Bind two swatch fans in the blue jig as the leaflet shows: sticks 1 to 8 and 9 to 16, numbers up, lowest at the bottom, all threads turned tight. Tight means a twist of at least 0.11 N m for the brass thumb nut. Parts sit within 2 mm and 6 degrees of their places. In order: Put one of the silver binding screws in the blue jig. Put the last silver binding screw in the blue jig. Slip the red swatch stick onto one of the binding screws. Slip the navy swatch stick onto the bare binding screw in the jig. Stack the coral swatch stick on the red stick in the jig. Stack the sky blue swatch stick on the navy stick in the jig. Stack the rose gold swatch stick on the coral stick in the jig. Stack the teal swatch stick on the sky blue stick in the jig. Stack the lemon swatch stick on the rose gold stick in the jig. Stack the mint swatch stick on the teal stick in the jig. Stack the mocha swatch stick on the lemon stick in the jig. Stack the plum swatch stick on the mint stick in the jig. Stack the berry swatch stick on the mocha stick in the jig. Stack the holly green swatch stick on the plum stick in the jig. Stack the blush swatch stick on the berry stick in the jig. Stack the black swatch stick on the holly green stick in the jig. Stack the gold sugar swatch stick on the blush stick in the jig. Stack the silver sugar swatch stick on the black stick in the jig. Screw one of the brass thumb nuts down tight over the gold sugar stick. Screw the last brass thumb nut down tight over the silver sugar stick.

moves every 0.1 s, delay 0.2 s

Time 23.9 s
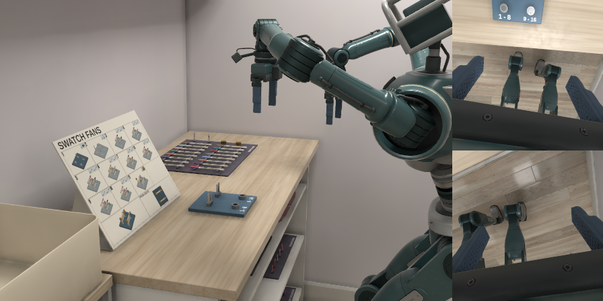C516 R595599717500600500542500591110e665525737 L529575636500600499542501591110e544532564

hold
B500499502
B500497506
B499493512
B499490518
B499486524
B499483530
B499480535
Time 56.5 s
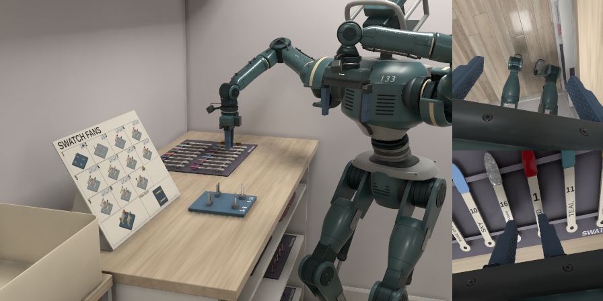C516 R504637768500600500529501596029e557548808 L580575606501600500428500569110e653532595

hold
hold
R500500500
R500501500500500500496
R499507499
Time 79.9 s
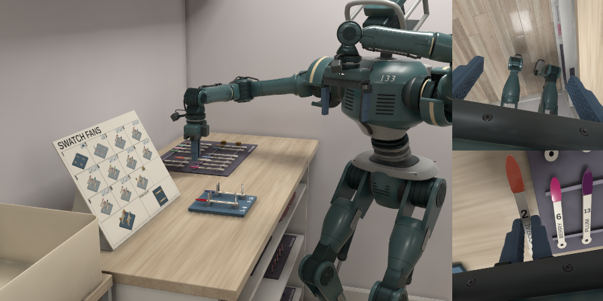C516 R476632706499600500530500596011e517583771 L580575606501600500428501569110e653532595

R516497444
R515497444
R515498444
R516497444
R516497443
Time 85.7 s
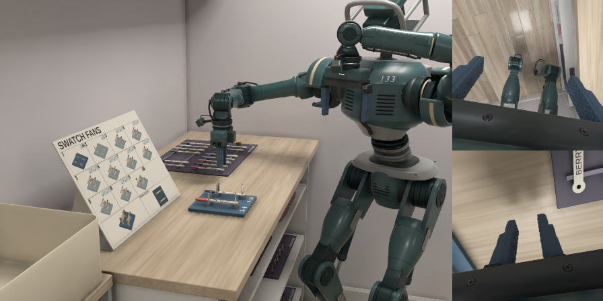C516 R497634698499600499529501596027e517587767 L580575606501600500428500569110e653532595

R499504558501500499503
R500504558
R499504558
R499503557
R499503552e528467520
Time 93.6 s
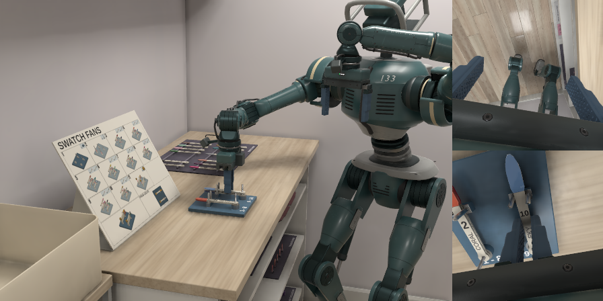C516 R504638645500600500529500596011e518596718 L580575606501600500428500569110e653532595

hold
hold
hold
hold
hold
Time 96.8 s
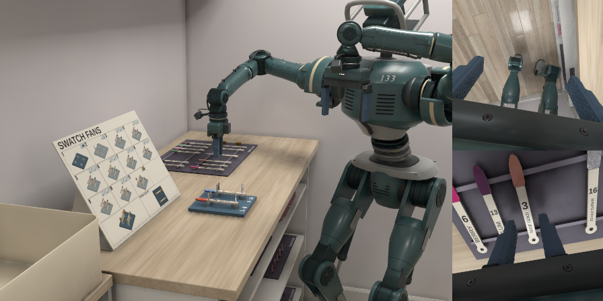C516 R494637739500600500529500596030e535559797 L580575606501600500428500569110e653532595

R500515500
R500512500
R500507500
hold
hold
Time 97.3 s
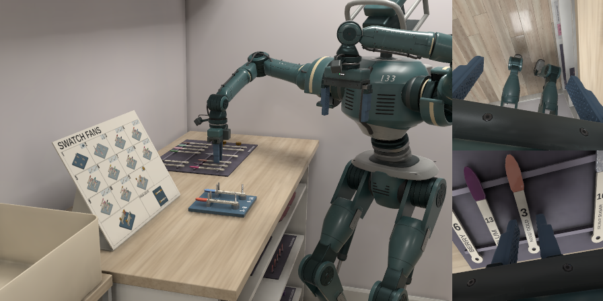C516 R494643739500600500529500596024e534561796 L580575606501600500428500569110e653532595

R500500500500500500476
hold
hold
hold
hold
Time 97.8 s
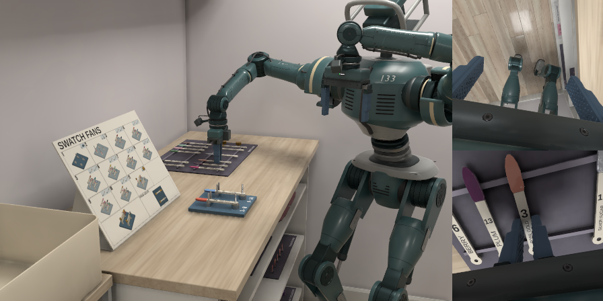C516 R494644739500600500529500596012e534561796 L580575606501600500428500569110e653532595

hold
R500488497
R500477490
R501477473
R502486455
R502492445
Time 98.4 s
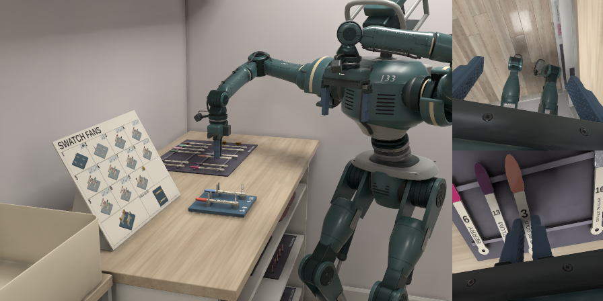C516 R494637736500600500529500596011e534560796 L580575606501600500428500569110e653532595

R502494442
R503494442e474541456
R503495442
R502495443
R502496442
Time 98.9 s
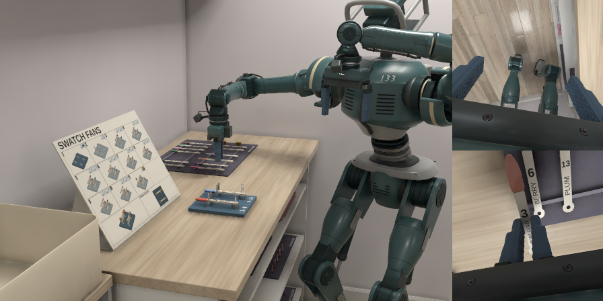C516 R495633708500600500529500596011e522581781 L580575606501600500428501569110e653532595

R502496442
R503496442
R503496443
R502496442
R502497442
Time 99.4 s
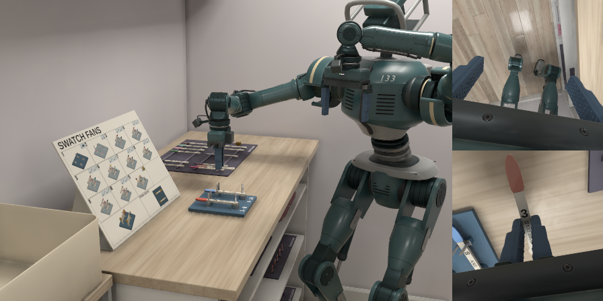C516 R496631678500600500529500596011e514593752 L580575606501600500428501569110e653532595

R502497443499500501500
R502497443
R502498444
R502500444
R501503448
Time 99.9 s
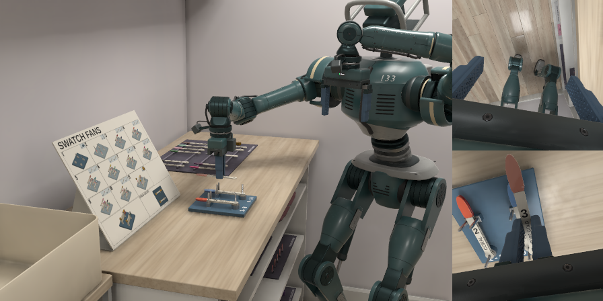C516 R498629648500600500530500596011e516593721 L580575606501600500428501569110e653532595

R501504460
R500504472
R499502486499500501500
R499501495
hold
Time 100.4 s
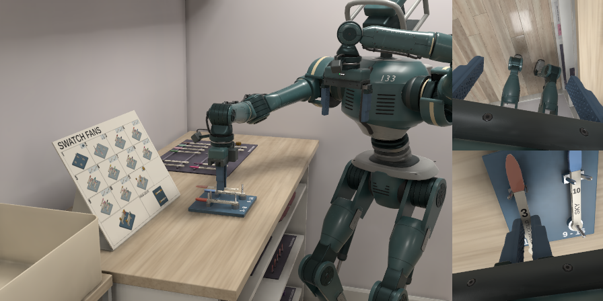C516 R499630626500600500530500596011e525586697 L580575606501600500428501569110e653532595

hold
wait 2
R500502500
R499504500
R500506500
R500506500
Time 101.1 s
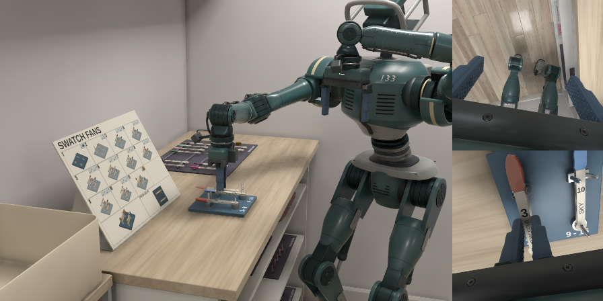C516 R498630626500600500530500596011e526586696 L580575606501600500428500569110e653532595

R500506500
R500505500
R500505500
R500506500
R500506500
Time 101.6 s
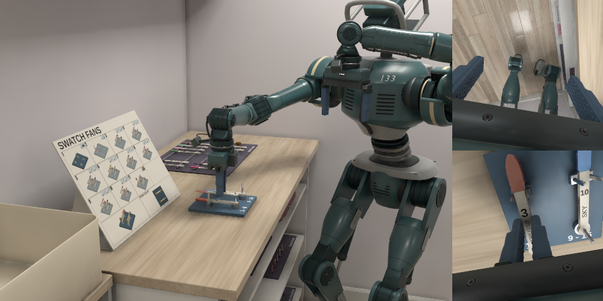C516 R498633626500600500529500596011e526587696 L580575606501600500428500569110e653532595

R500506500
R500506500
R500506500
R500505500
R500505500
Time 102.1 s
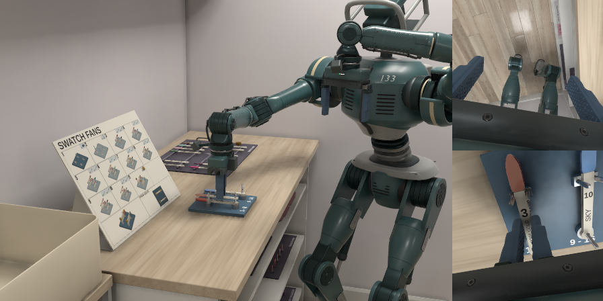C516 R498636626500600500530500596011e527589696 L580575606501600500428500569110e653532595

hold
R500501500500500500513
hold
hold
hold
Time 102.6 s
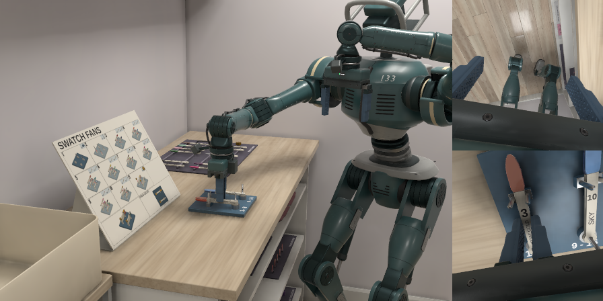C516 R498638626500600500530500596012e527589696 L580575606501600500428500569110e653532595

R500500500
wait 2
R500488502e496494503
R501477507e490490509
R501476523
R503486541
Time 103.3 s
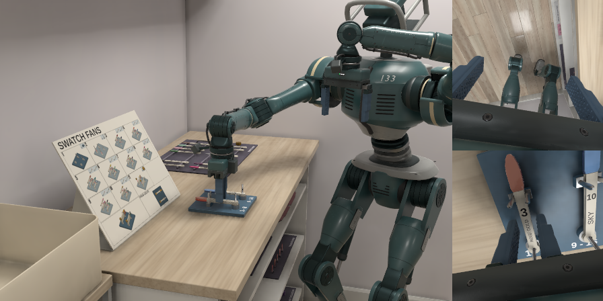C516 R498637626500600500530500596024e526589696 L580575606501600500428500569110e653532595

R503495552
R504500556
R503503557
R503504557501500499503
R503504557
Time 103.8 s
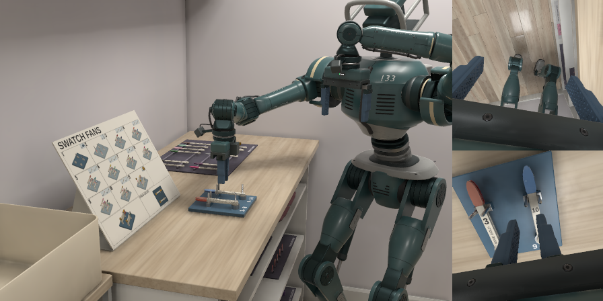C516 R499630646499600499529501596024e516593718 L580575606501600500428500569110e653532595

R504503556
R503503557
R503503557500500499500
R503503557e507484560
R503503557
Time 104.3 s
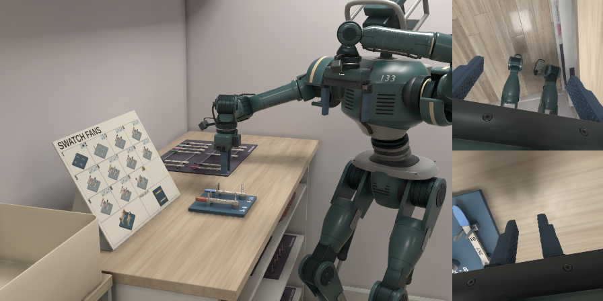C516 R501632676499600500529501596027e514595748 L580575606501600500428500569110e653532595

R503503557
R503503556
R503503556
R503503556
R503503557
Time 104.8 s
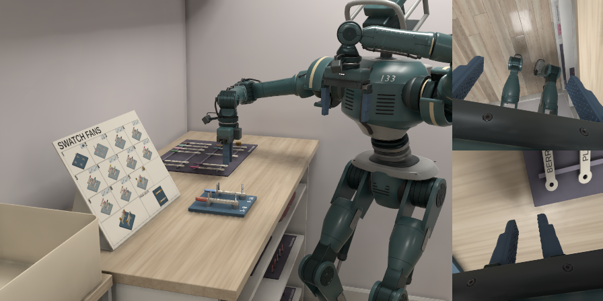C516 R503633705499600499529501596027e521583778 L580575606501600500428500569110e653532595

R503502557
R503502557
R503502557e535456519
R503503557
R502502556500500500503
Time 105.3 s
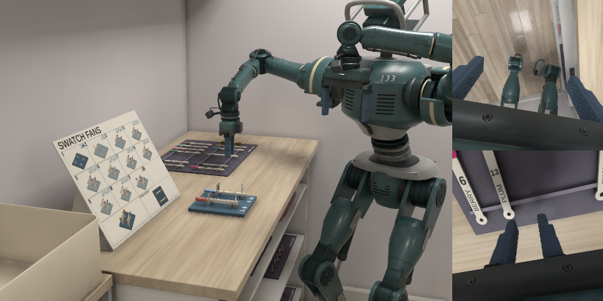C516 R504635734499600499529501596027e537555798 L580575606501600500428500569110e653532595

R502502557
R502502556501500500500
R503503555
R503503550
R502502540
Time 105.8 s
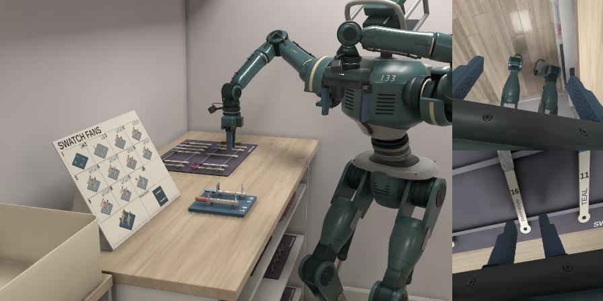C516 R506637764499600499529501596030e554540804 L580575606501600500428500569110e653532595

R502501528
R501500514
R500500505
hold
hold
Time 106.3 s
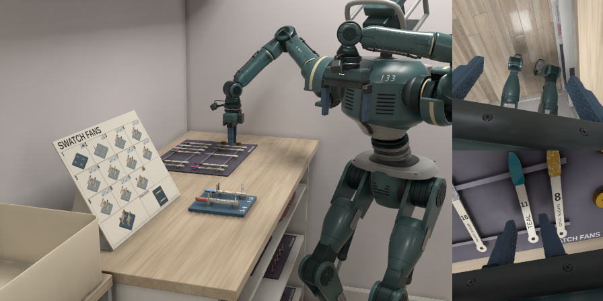C516 R507638782499600499529501596030e562537806 L580575606501600500428500569110e653532595

R499507499500500500495
R498514499500500500494
R499517500
R500513500
R500507500
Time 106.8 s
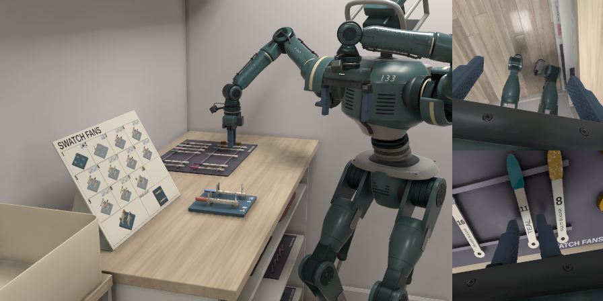C516 R506641782500600500529501596024e560538806 L580575606501600500428500569110e653532595

hold
R500500500
R500500500500500500476
R500500500
hold
